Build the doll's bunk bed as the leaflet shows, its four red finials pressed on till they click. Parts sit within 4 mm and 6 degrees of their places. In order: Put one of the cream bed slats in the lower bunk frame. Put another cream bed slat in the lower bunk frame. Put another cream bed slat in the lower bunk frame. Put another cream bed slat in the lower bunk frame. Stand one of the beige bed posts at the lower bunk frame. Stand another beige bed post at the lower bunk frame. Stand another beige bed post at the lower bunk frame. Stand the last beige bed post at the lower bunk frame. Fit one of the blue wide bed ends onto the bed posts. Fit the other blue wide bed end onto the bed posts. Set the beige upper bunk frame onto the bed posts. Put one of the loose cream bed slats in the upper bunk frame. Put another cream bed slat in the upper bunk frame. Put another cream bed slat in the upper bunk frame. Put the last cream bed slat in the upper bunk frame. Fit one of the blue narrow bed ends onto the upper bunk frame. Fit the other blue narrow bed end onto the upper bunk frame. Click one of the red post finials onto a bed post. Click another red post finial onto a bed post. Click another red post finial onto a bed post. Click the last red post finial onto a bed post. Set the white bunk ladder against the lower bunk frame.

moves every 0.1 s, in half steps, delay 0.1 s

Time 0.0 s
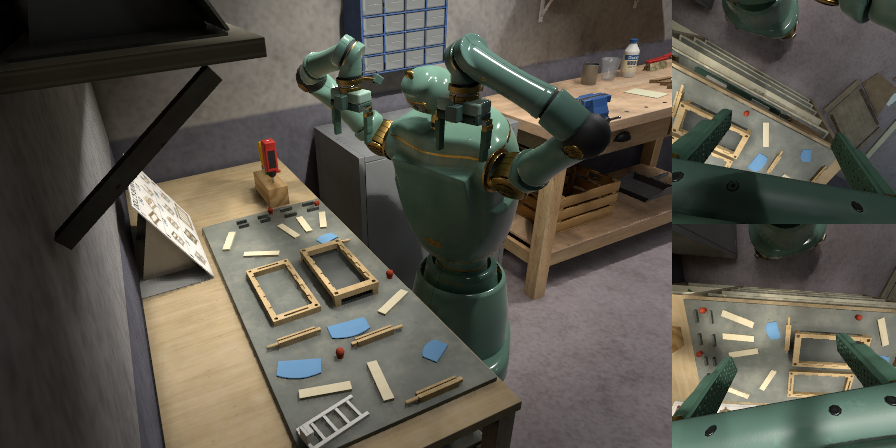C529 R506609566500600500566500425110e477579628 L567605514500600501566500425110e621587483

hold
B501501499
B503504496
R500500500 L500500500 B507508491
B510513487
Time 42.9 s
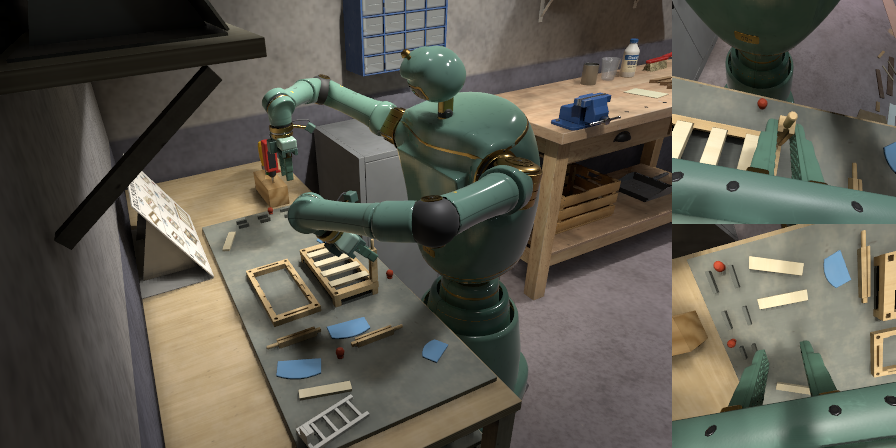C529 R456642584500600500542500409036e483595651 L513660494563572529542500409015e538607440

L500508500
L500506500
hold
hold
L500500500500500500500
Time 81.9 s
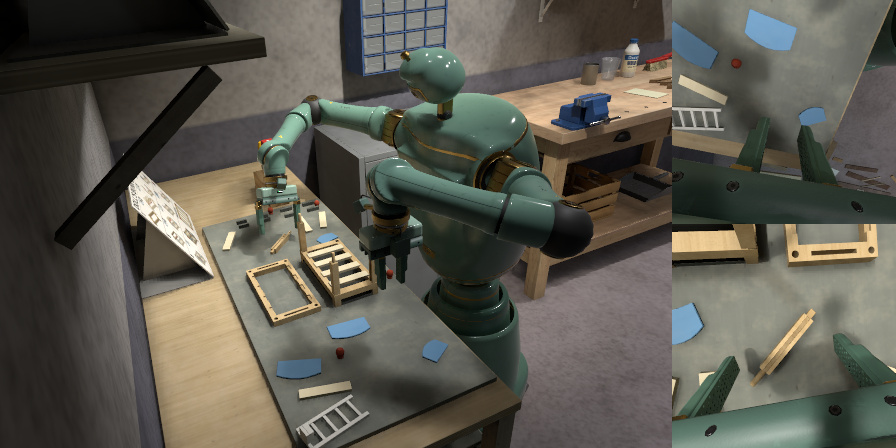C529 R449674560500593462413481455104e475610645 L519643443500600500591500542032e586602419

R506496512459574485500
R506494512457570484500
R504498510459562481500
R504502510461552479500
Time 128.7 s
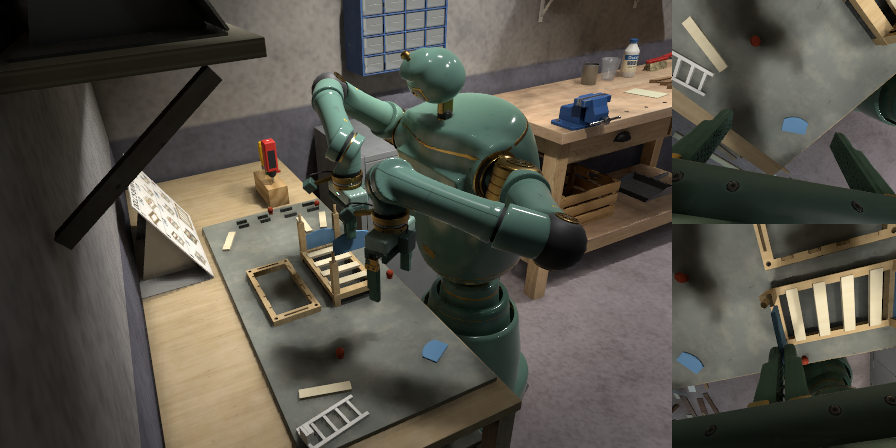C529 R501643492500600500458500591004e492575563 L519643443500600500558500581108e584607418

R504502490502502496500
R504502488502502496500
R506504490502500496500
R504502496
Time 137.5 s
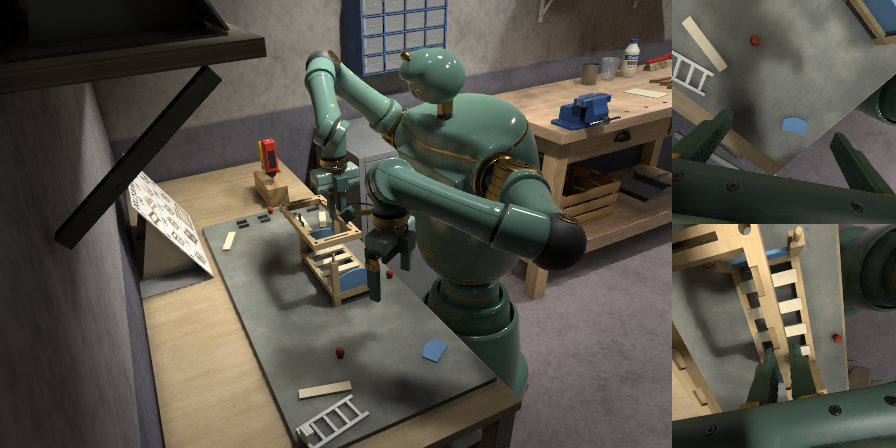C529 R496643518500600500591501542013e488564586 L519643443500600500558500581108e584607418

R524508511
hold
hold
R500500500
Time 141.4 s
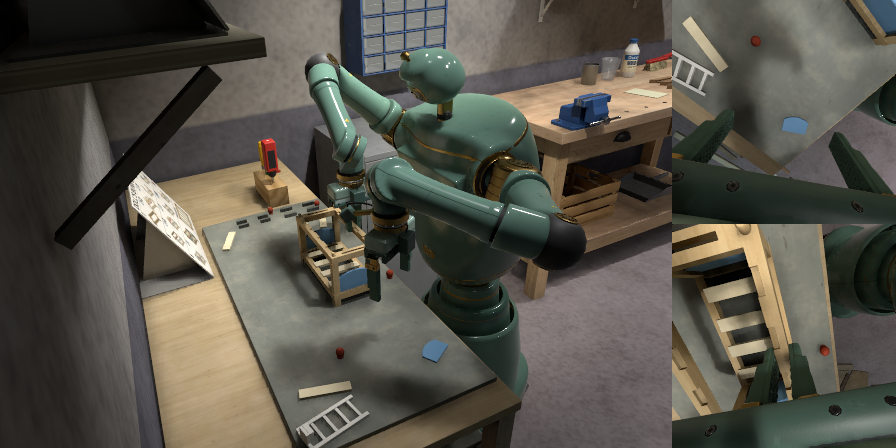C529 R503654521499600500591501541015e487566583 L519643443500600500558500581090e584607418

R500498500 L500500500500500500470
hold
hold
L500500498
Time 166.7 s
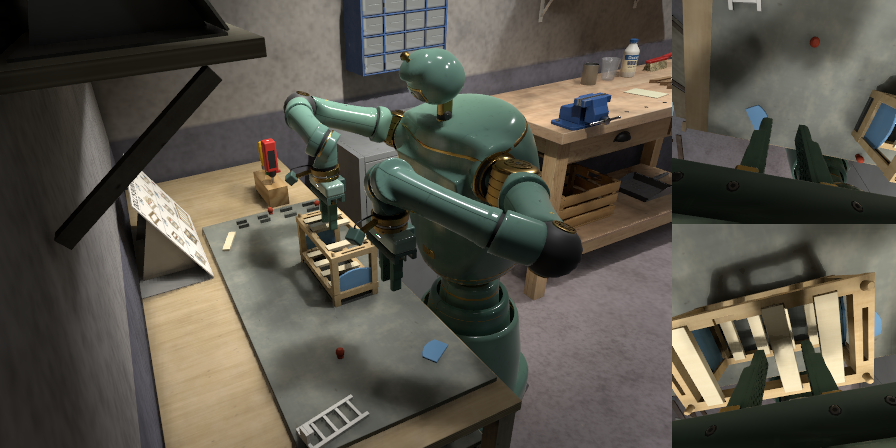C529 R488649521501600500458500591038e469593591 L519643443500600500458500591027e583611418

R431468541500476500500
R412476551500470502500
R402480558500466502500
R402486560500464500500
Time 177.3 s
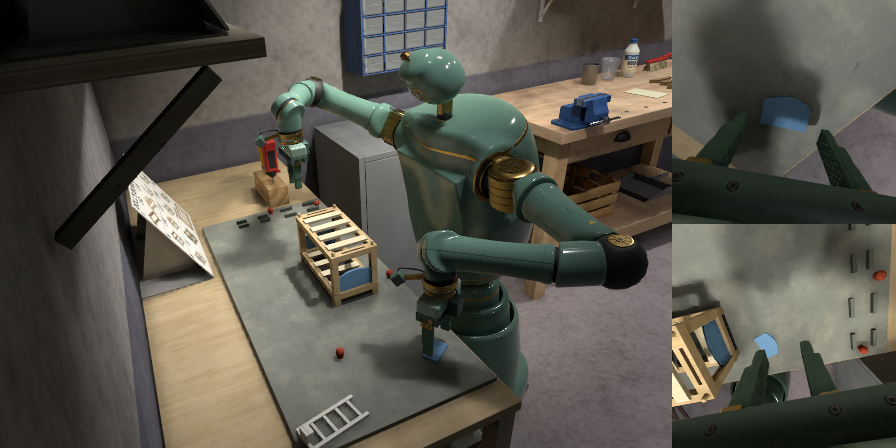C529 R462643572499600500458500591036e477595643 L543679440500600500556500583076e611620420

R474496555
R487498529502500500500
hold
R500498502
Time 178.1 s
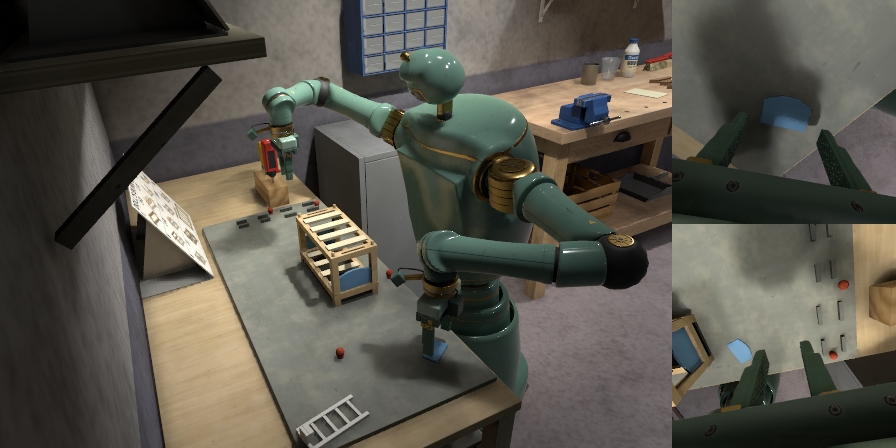C529 R455642584500600500458500591036e482597652 L543679440500600499556500583076e612620420

L498530504
L500528502
L502520500
L500512500
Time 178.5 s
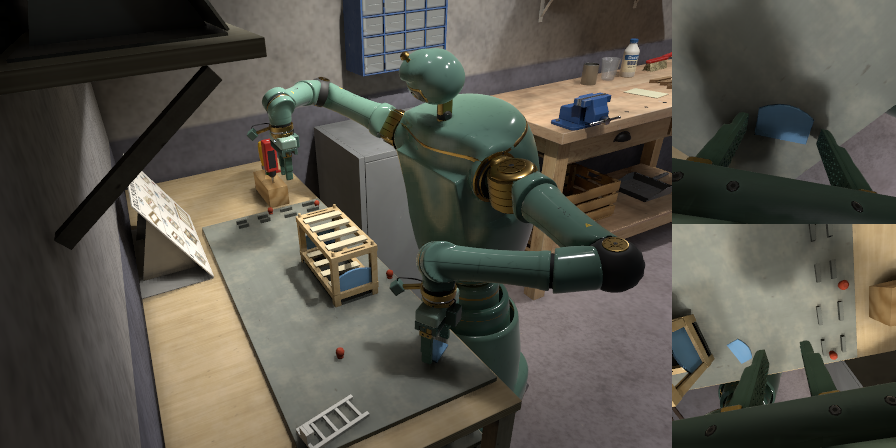C529 R455642584500600500458500591036e482597652 L542685441500600500557500582076e610621419

L500506500
hold
L502500500
hold
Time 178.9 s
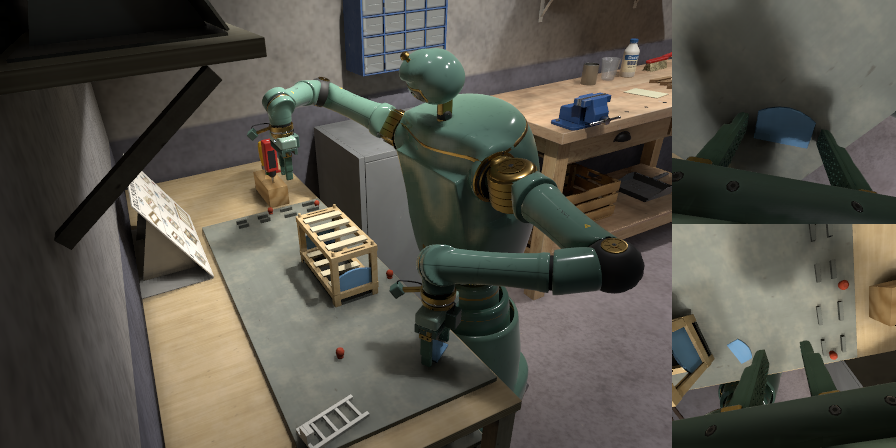C529 R455642584500600500458500591036e482597652 L542687441500600499557500582076e610621419

R500498500500500500491 L502498500502500500460
L500498500502500500460
L500500500500500502460
R502500502 L500500500498500502490
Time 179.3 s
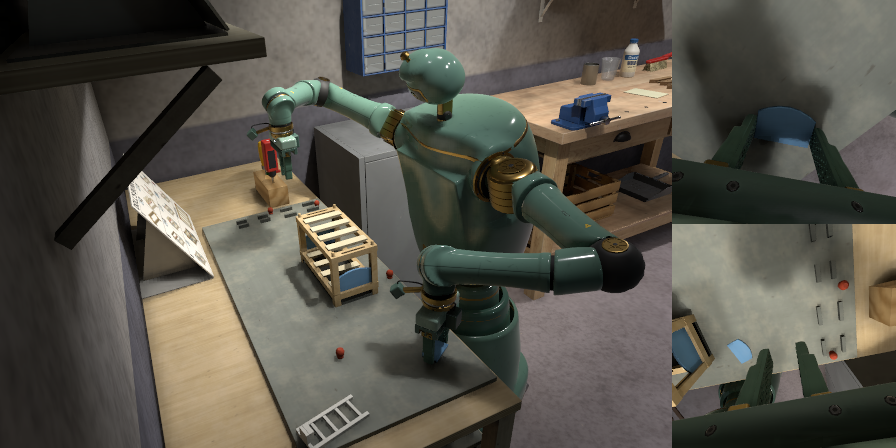C529 R455642584500600500458500591027e482597651 L542687441500600500557500582059e611621419

R502500500 L502498500500500500490
R509494486498500500500 L502492502500500500490
R519488465496500498500 L500480502500500500500
R532482439492500496500 L492462510506504504500
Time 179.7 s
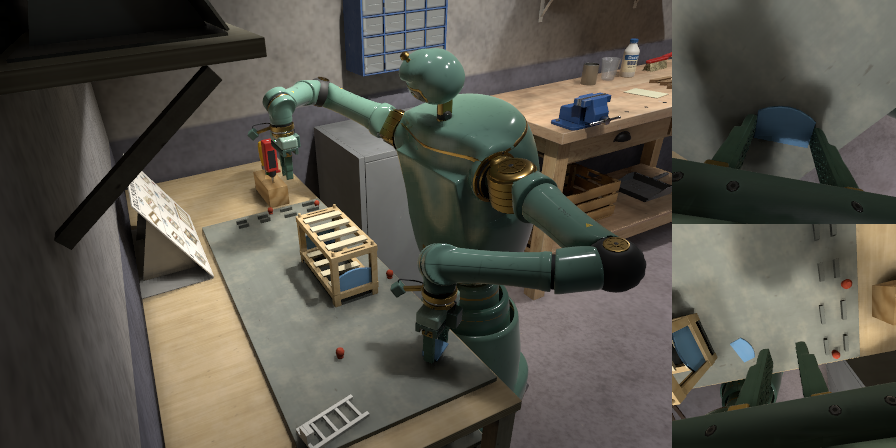C529 R457641582500600499458501591027e482597651 L543685441500600500557500582059e611621420

R545476412488500494500 L481446525516508507500
R552470398488500494500e472478439 L466436543529514513500
R554470396486500495500e473478433 L450430562539520521500
R554468394486502495500e475480429 L443426570543524526500
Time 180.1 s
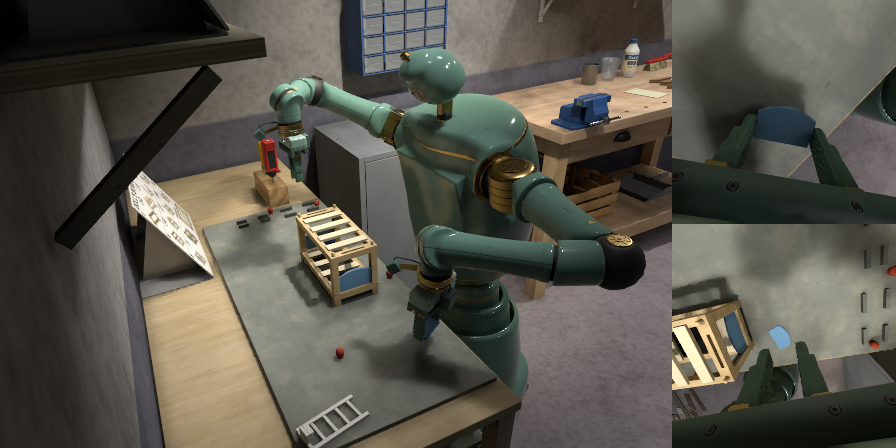C529 R467636563503600492458509590027e476593641 L537673448493598516563492577059e610620419

R554468394486502493500 L443426572543524530500
R556468392484500493500 L441424572545522532500
R556470392484500493500 L441422572545522534500
R554470394484500495500 L441420572543520536500
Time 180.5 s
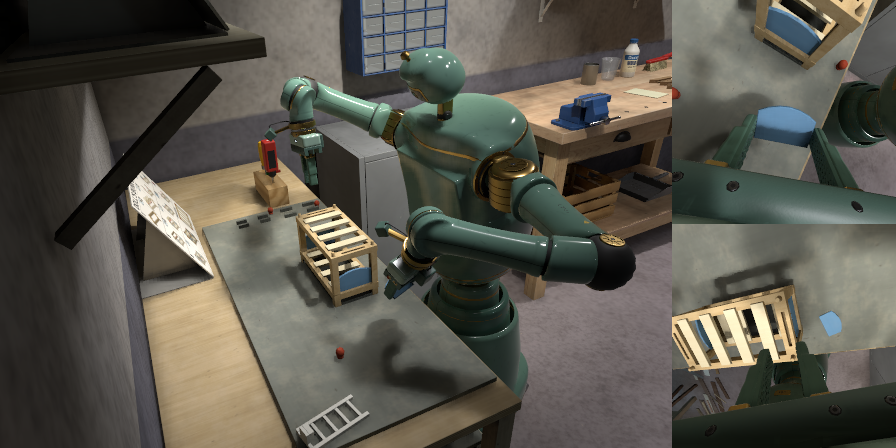C529 R479629539508598482459520589027e471589623 L524657464478585548578486561059e606619418

R554468396486500495500 L443418570541518538500e470502497
R554468396486500493500 L444420568541516538500e468504497
R556468394484500493500 L446422566541514538500e466510497
R554468394484500495500 L456438552531510533500
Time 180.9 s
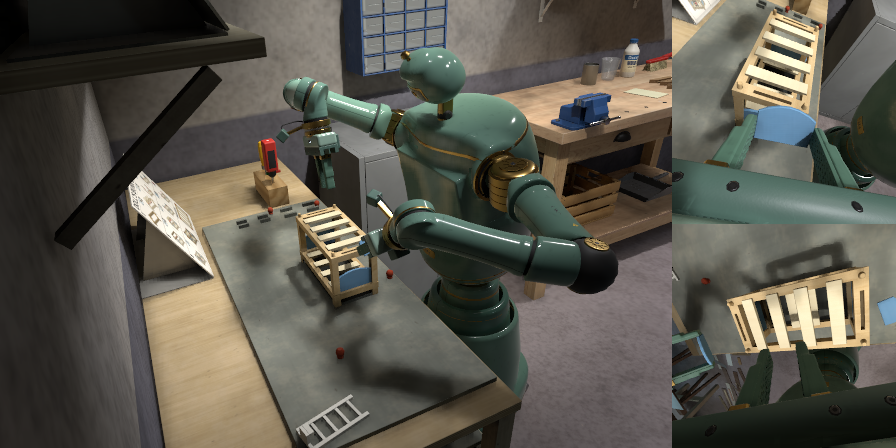C529 R491622516513595472461531587027e470587604 L511639479466558574589493545059e598620418

R554468394484500495500 L469454535523506523500
R549480406486500495500 L487474519513502514500
R539496422490500496500 L496492506
R524508449492500498500
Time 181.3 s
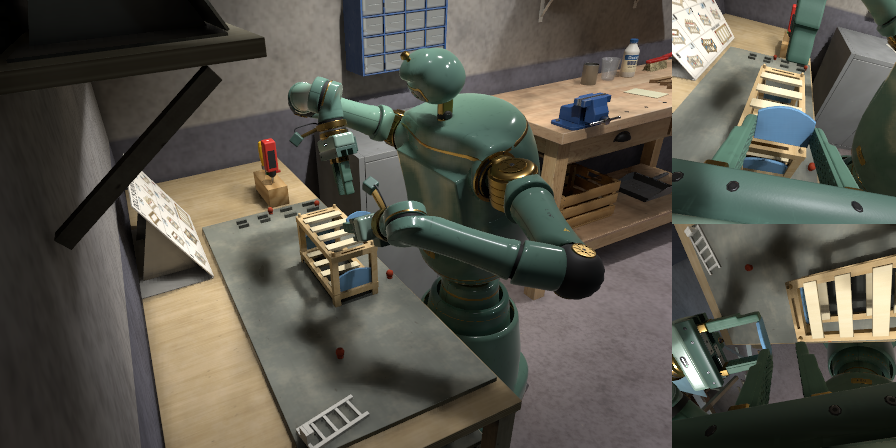C529 R502618495517592464462540583027e474586585 L505631485462542582591501542059e593622417

R511516474
R506514492
hold
hold
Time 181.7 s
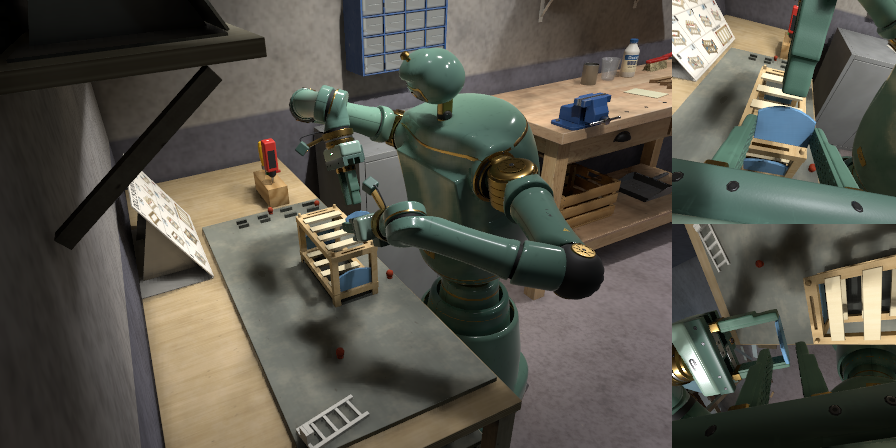C529 R505620490518591462462542582027e475588579 L505631485462542582591501542059e593622417

hold
R504508494
R508520488
R509526486502500502500 L502498500502500500500
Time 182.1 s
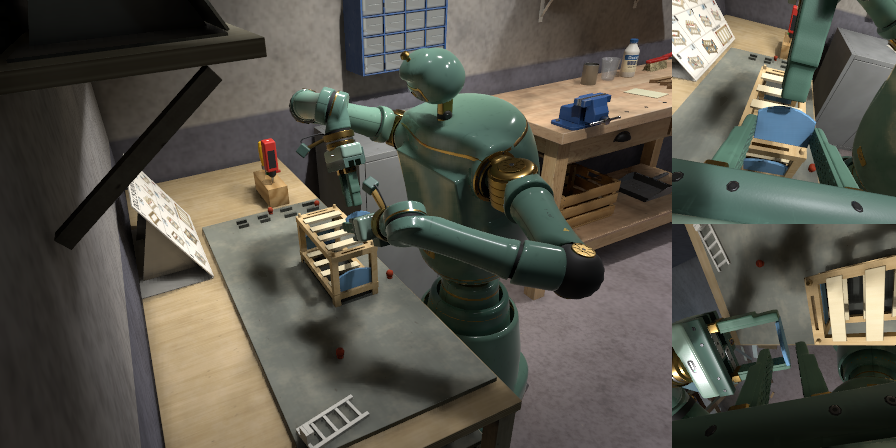C529 R505622489518591461462542582027e475588578 L505631485462542582591501542059e593622417

R510526488
R506520494500500500500
R502514498 L500500502
R500504498
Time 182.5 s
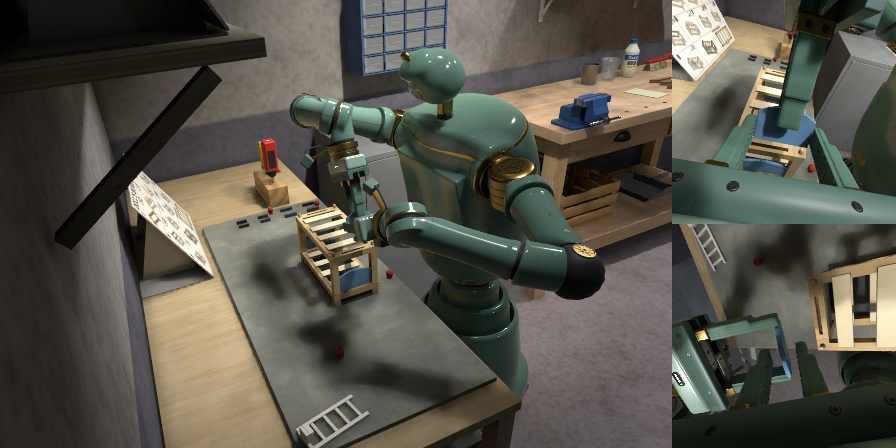C529 R506627486517591462462541583027e475591576 L505631485462541583591500542059e593622417

hold
R502498500
hold
R502500502500500500473
hold
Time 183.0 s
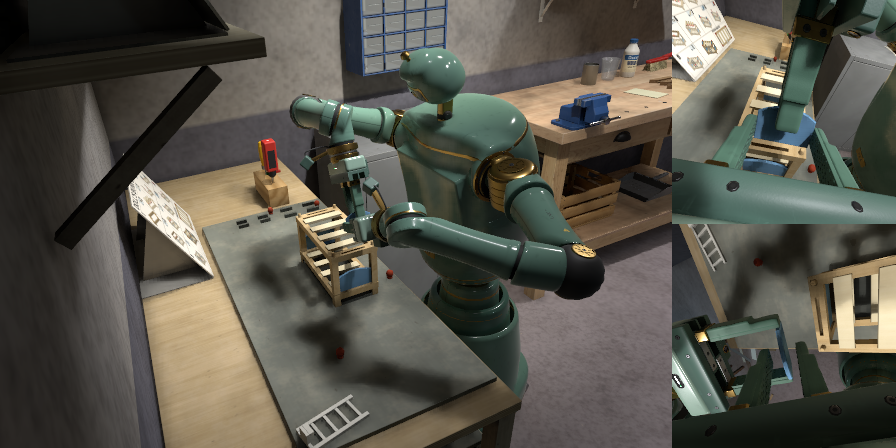C529 R506627486517591462462542583027e475591575 L505631485462541583591500542059e593622417

R500498500
R500498500
hold
hold
L502498502500500500517
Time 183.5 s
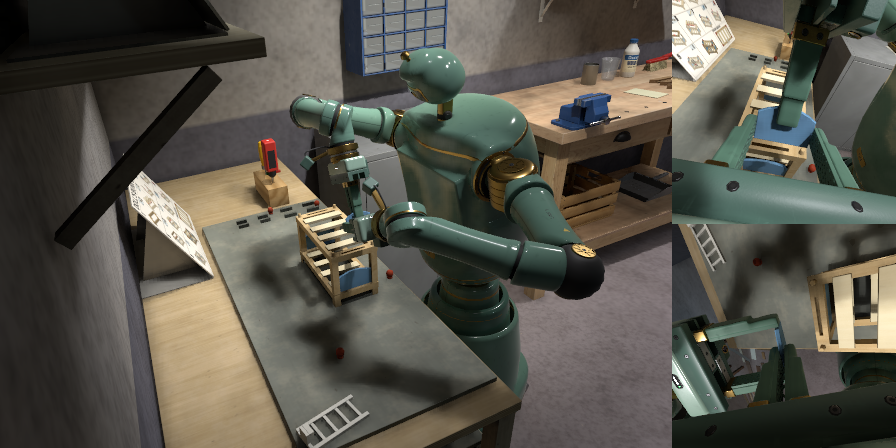C529 R506628486517591462462541583004e475591575 L505631485462541583591500542059e593622417

hold
hold
L500500500
R500494504 L502496494
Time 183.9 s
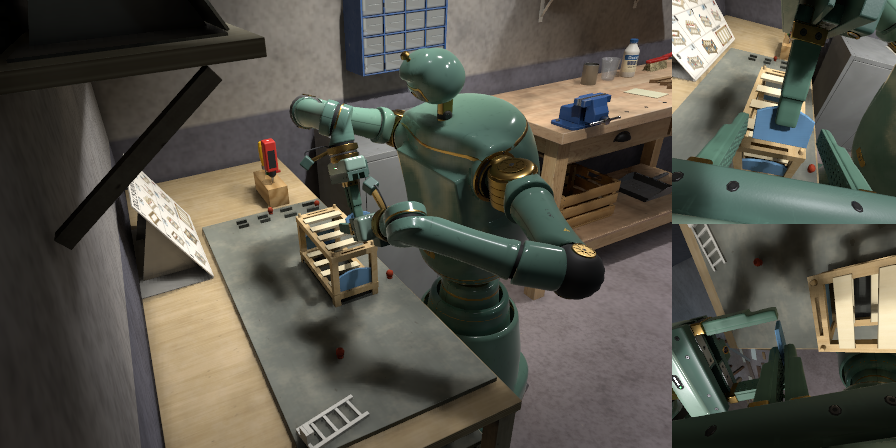C529 R506627486517591462462542583004e475591575 L505631485462541583591500542076e593622417

R498488506 L507490486
R496488508504500502500 L515488471496500500500
R494494512512500506500 L520486455492500496500
R492516512522500511500 L522494447482500491500
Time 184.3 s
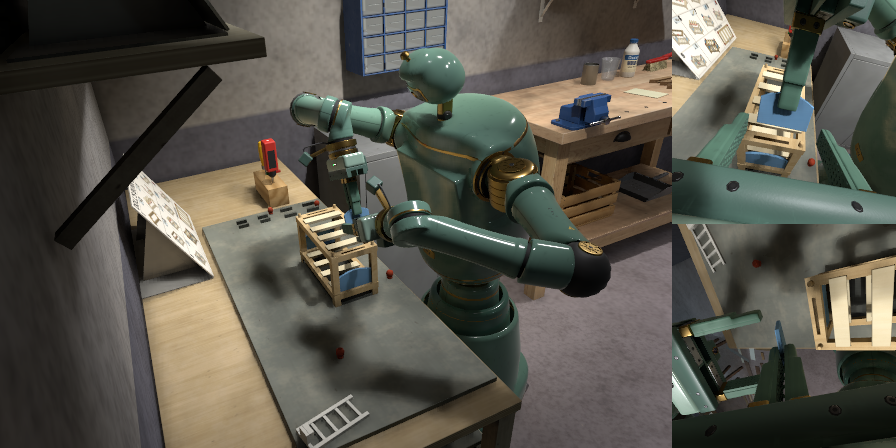C529 R505626487516592464462539584004e475590576 L507629480462543582591501542076e596621417

R490542508535502515500 L520510447467500485500
R490556506539502517500 L516524447457500480500
R492558506537500517500 L514528447453500478500
R494548506529500513500 L516528447449500478500
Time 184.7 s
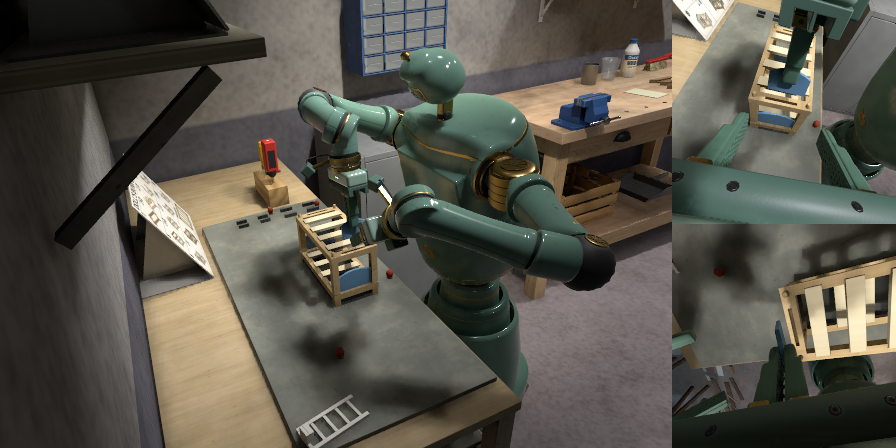C529 R503635489506599489459513590004e481585568 L512632468469566568591500542076e597618417

R496532504514500509500 L516528445449500478500
R498518502506500506500 L516526445447500476500
L516524445447500476500
L518522443449500476500
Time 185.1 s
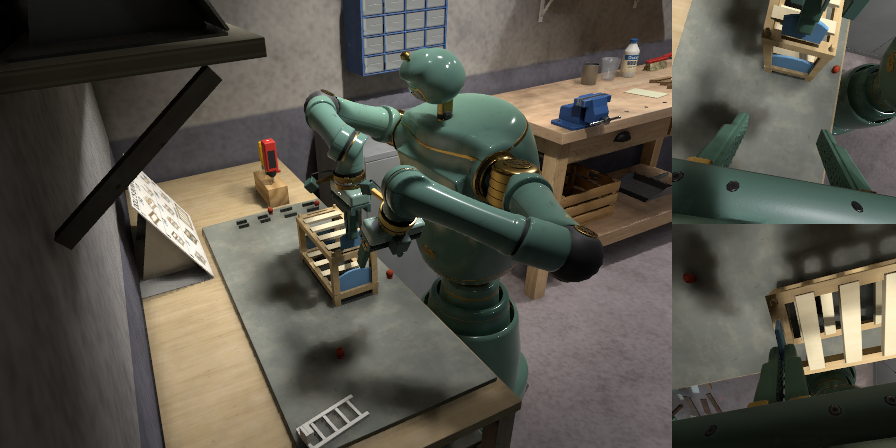C529 R502642490500600500459500591004e486586561 L515638456482591538591500541076e591613417

L518520443449500476500
L514516451455498482500
L511512466467500485500
L507506480480500491500
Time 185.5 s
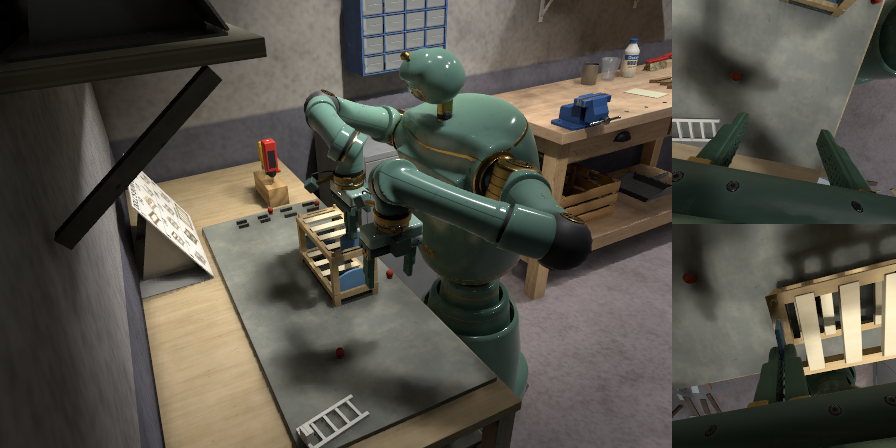C529 R502642490500600500459500591004e486586561 L519642445497600506591500542076e586607418

hold
hold
hold
R500502500502500496500
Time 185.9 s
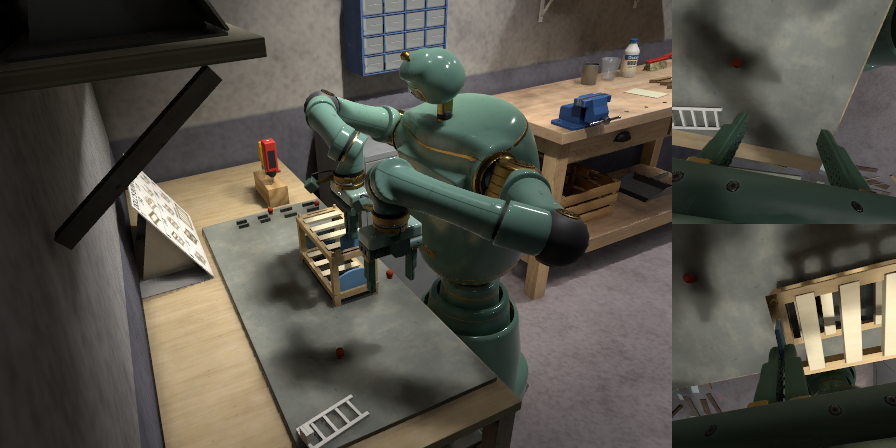C529 R502642490500600500459500591004e486586561 L519643443500600500591500542076e585605419

R500504500504500492500
R502504502506498488500 L500500500
R502504502507498486500
R500506500506500490500
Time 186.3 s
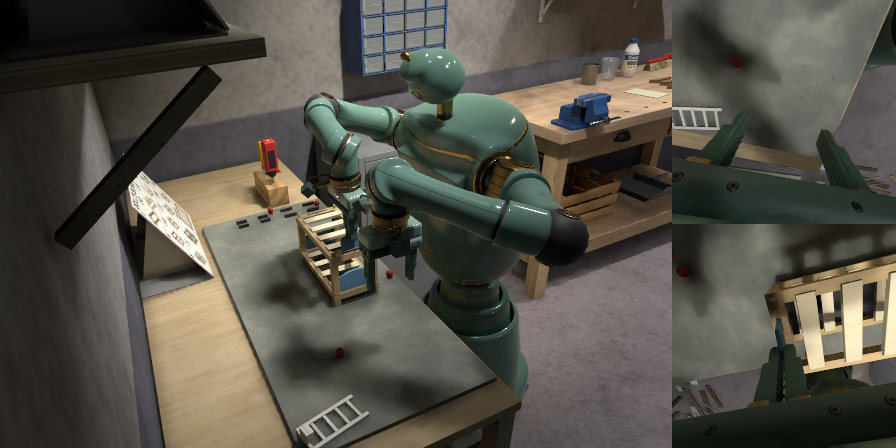C529 R502643490507600503458500591004e486587560 L519643443500600500591500542076e585605419

R500508500
R500508502
R498506500
R498504500
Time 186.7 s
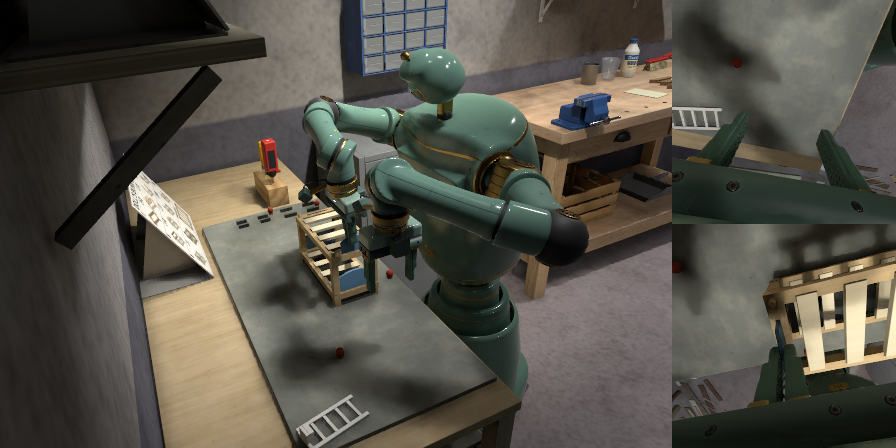C529 R502644490510599505458500591004e486589559 L519643443500600500591500542076e585605419

R500506500
R502506502498500502500
R504504502496500506500
R504502502496500510500
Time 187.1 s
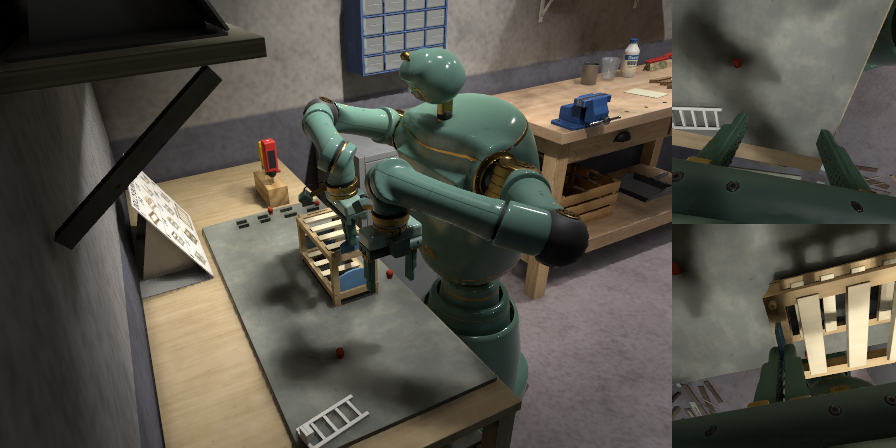C529 R502646490509600504458500591004e485590559 L519643443500600500591500542076e585606419

R504502502494500512500
R504504502496500510500
R502508502498500504500
hold
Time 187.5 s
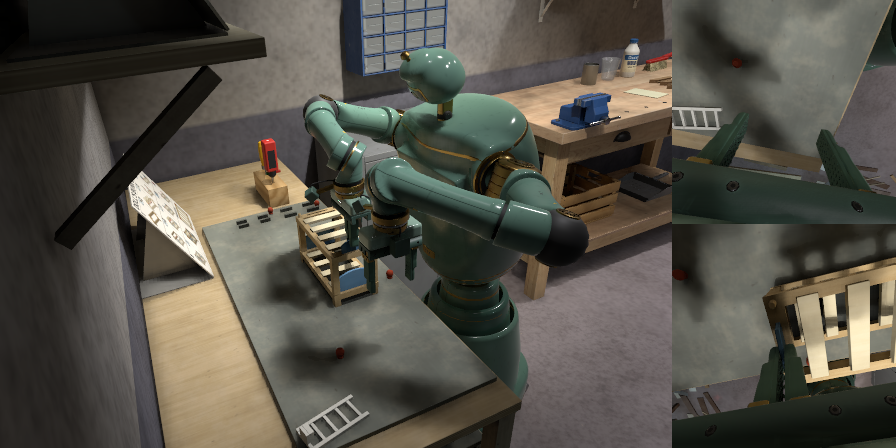C529 R503647490501600501458500591004e485589560 L519643443500600500591500542076e585606419

R500500500500500500500
hold
hold
R502500502
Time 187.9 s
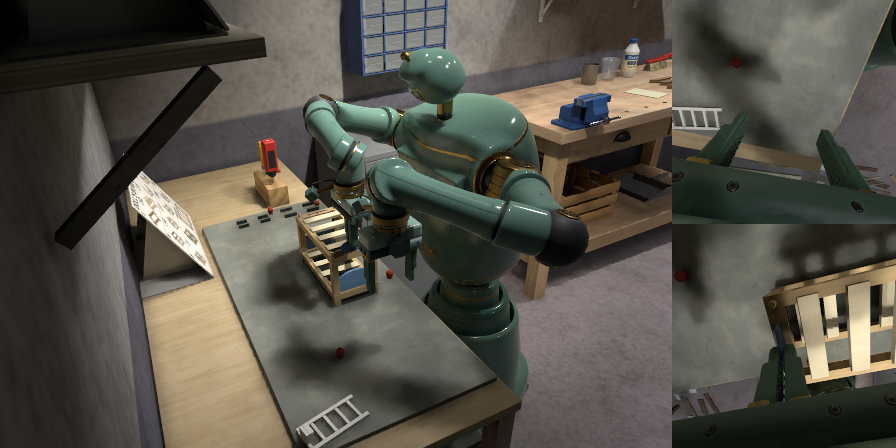C529 R503647490501600500458500591004e485588560 L519643443500600500591500542076e585606419

hold
hold
R500500502500500498540
R502500502500500498540
R502500500502500500540
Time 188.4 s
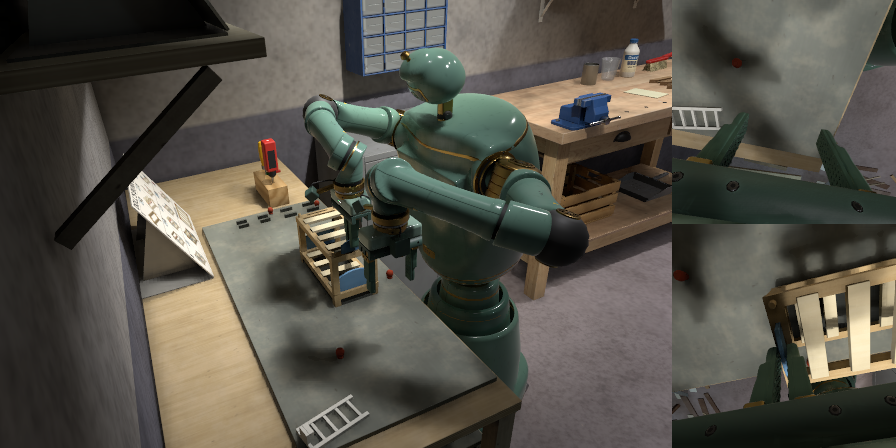C529 R503647490501600500458500591025e485589561 L519643443500600500591500542076e585606419

R502498500502500500511
R500498500500500500500
R500492502
R500480502
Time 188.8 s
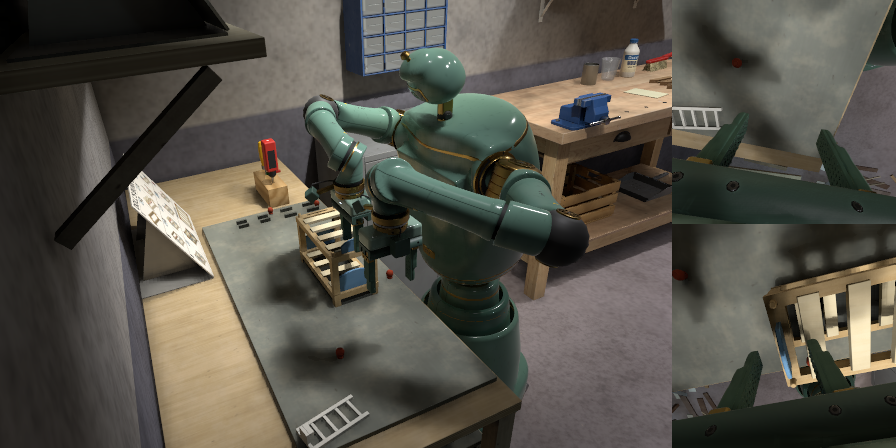C529 R503647490501600501458500591051e485589560 L519643443500600500591500542076e585605419

R497470514500504500500
R493468534500512500500
R484474563500522500500
R477486591500530500500
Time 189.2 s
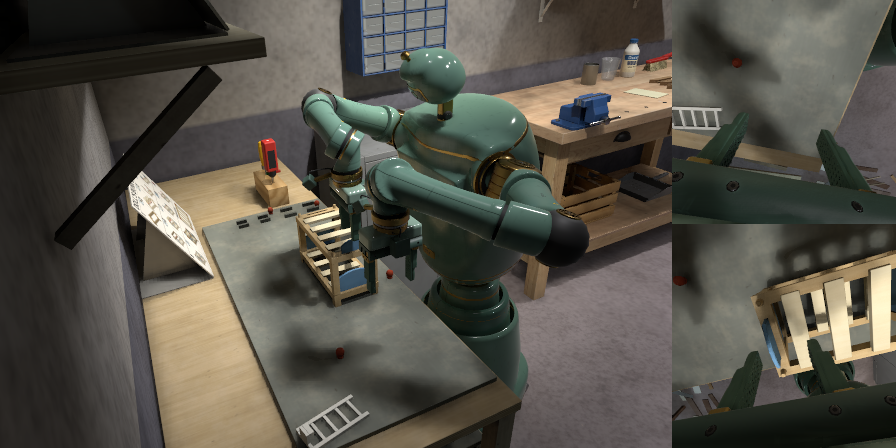C529 R501641495501600501464500593051e484585564 L519643443500600500591500542076e585606419

R472496607500536500500
R470498613502540500500
R472498613502540500500
R472498613502540500500
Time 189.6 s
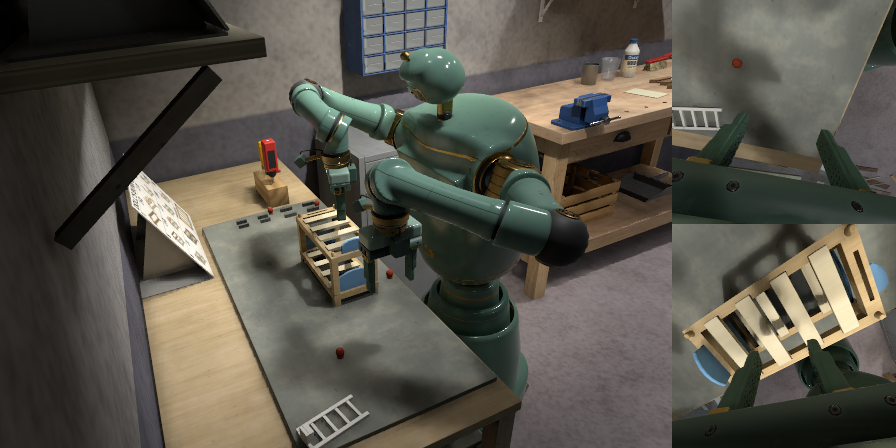C529 R495640518501600500492500600051e475583585 L519643443500600500591500542076e585606419

R472498613502540500500
R472500615502540500500
R474502611502540498500
R474506607504540498500
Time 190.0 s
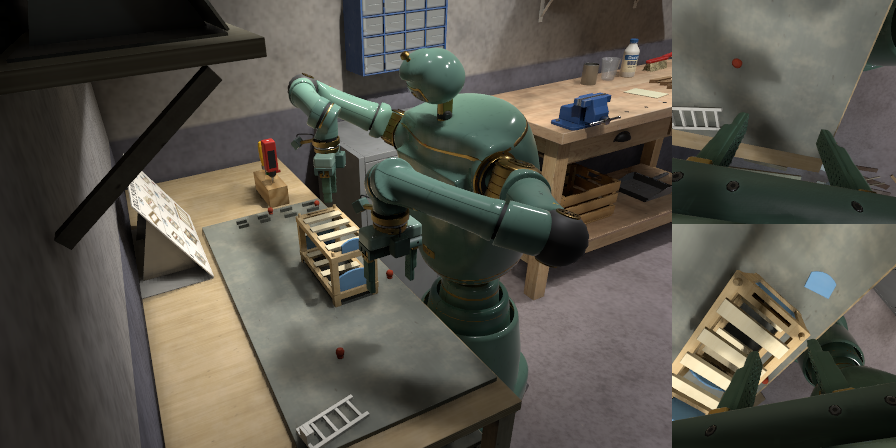C529 R488640543501600499522501598051e471585611 L519643443500600500591500542076e585606419

R479528591504540500500
R486560563502540500500
R491588538502540500500
R495602522502538502500
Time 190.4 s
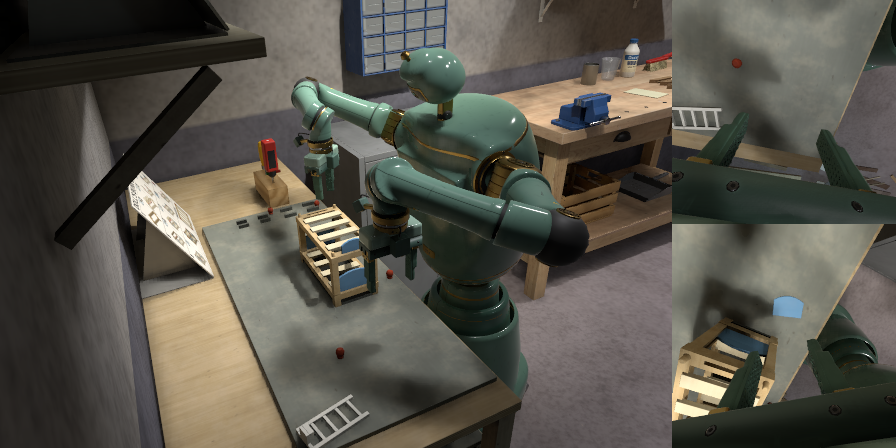C529 R484649560501600500551500586051e473592631 L519643443500600500591500542076e585606419

R499608514502536502500
R500604512502534500500e488552502
R500584510500526500500e494540498
R502554506500516500500
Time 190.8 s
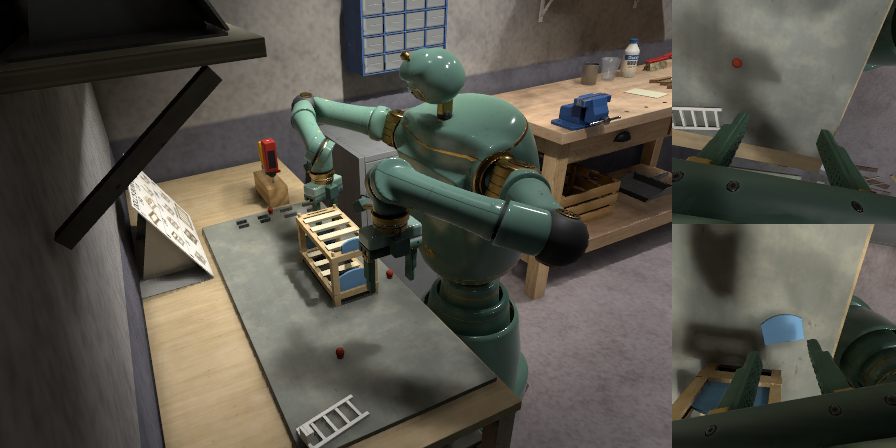C529 R483672563501600501572498569051e470604633 L519643443500600500591500542076e585606419

R502526504
hold
R500500500
hold
R502500500500500500525
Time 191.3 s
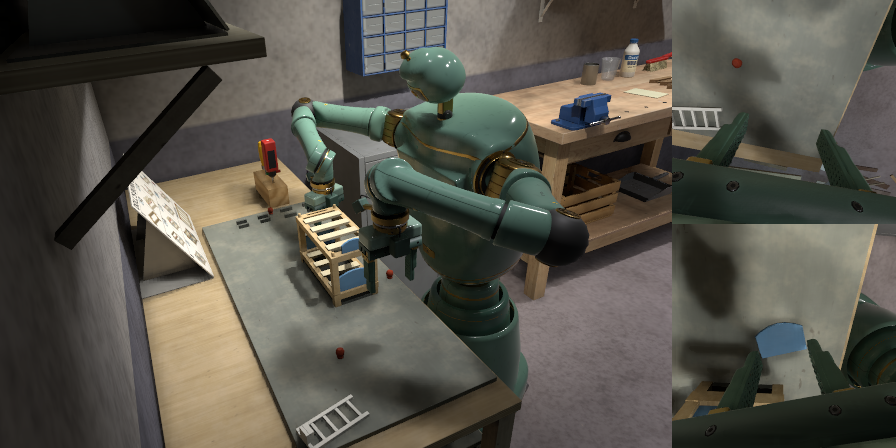C529 R483678563501600501575499566051e469608633 L519643443500600500591500542076e585605419

R500508498498500502500
R498520496
R498528498
R500530498
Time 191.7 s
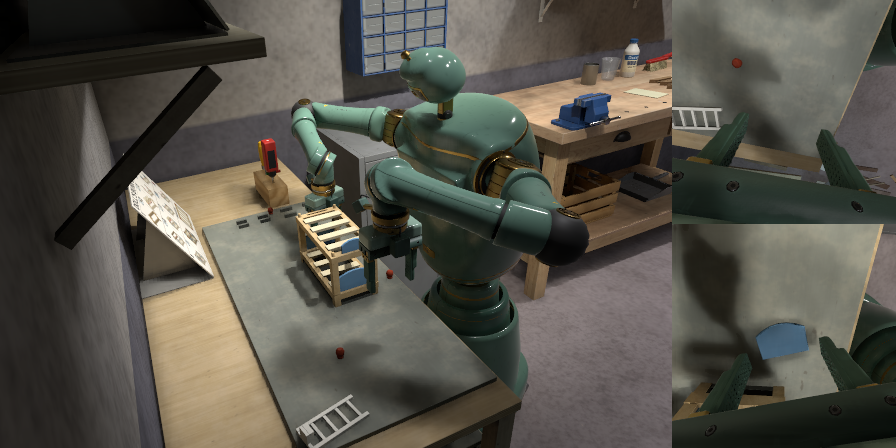C529 R483680563500600500575500566076e469610633 L519643443500600500591500542076e585605419

R500524500
R500514500
hold
R500502500
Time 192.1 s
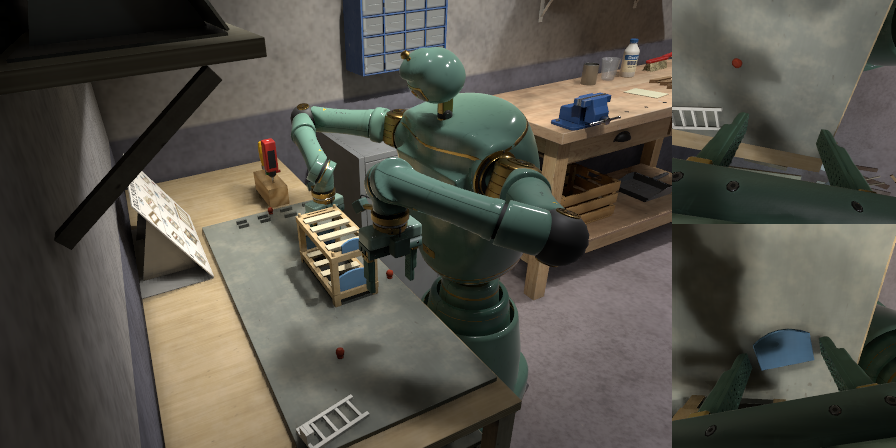C529 R483685563500600500575500566076e469613632 L519643443500600500591500542076e585605419

R500500502
hold
R502498500500500502460 L502498500500500500460
R502498500500500502460 L502498500500500500460
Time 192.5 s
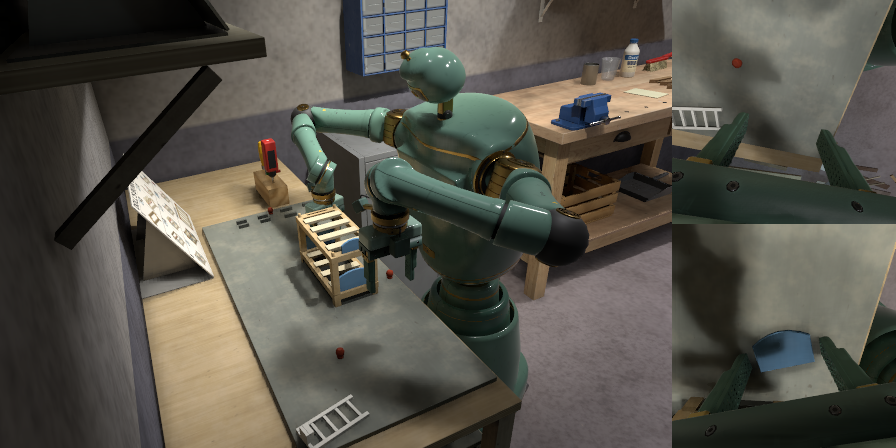C529 R483686563500600500575500566076e469613632 L519643443500600500591500542076e585605419

R500500500500500500460 L500500500500500500460
R500500500500500500490 L500500502500500500481
R500500500500500500490
R500500500498500500490
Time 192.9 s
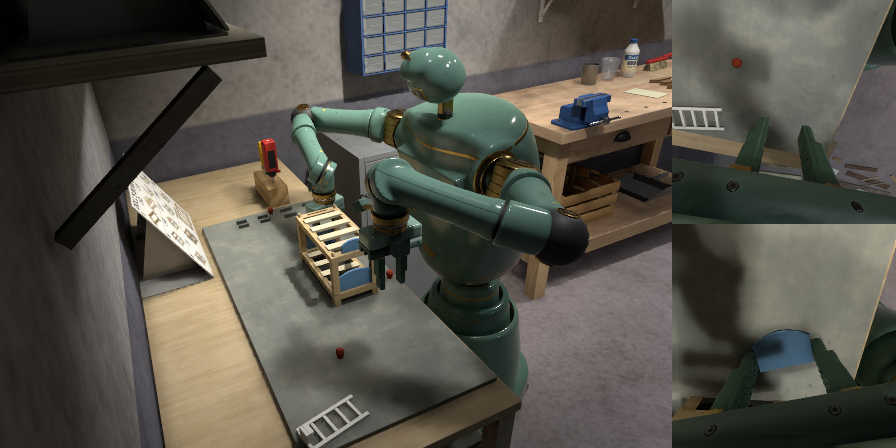C529 R483686563500600500575500566059e468613632 L519643443500600500591500542027e585605419

hold
R500492500
R500478500
R502454498496486500500
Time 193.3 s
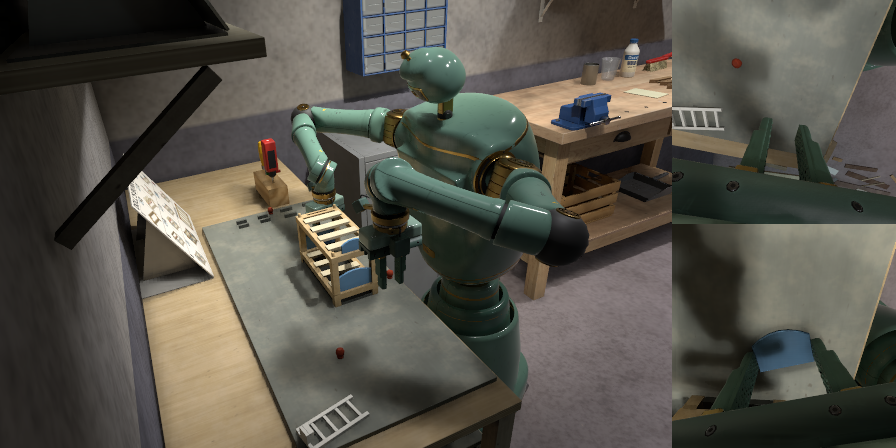C529 R483685562500600499575501566059e469613632 L519643443500600500591500542027e585605419

R502426496490468502500
R502404492484446507500 L497492514504494500500
R504390488476428509500 L487484532512484498500
R503384486474416513500e532456549 L472472563522470495500
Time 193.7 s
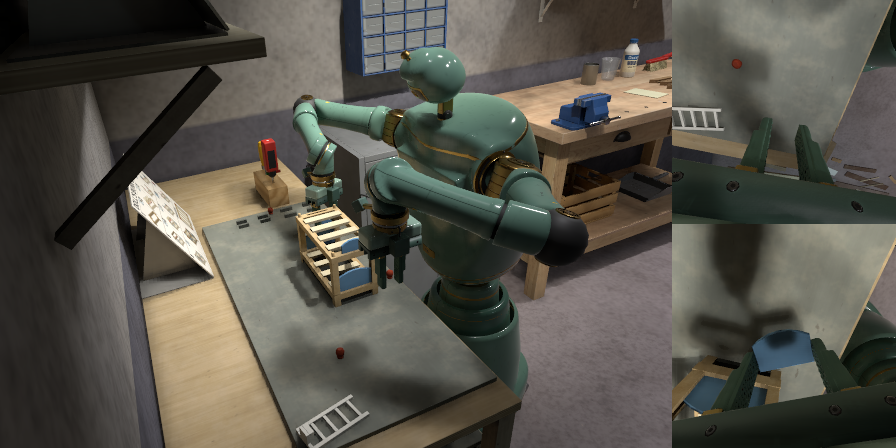C529 R483670561498600492557508582059e471606637 L519642444500600501590500544027e584605419

R501382486473414519500e536462545 L459460592532458493500
R501384486473416525500e533472539 L454454606538452489500
R503380484473416529500 L450450612541448482500
R507396470475418533500 L450448614541448478500
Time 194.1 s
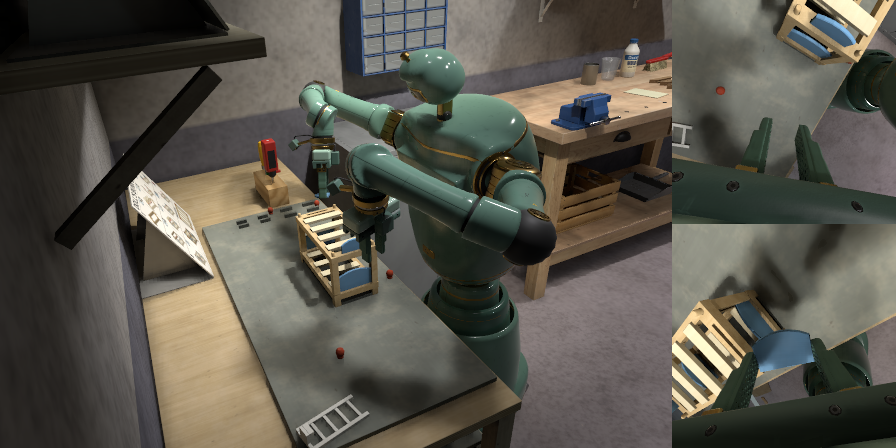C529 R483644558496595470495530595059e479598647 L510635462503597523573483566027e570606421

R512424446475420539500 L450448612539450477500
R517452415476422543500 L448448612539452473500
R522478393474424547500 L450446612539454469500
R526492383474428551500e467488425 L456456602535460469500
